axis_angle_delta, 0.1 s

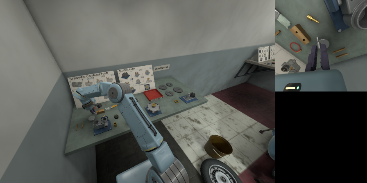R 615 295 888, -2 -10 -100, -94 34 -2, 10. Camera 21 151 1468, 74 -31 -60, -38 -92 0

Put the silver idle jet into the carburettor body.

position: -1.4 -0.7 0.9; rotation: 0.29 -0.16 -0.94 24.4; gripper: 0.0
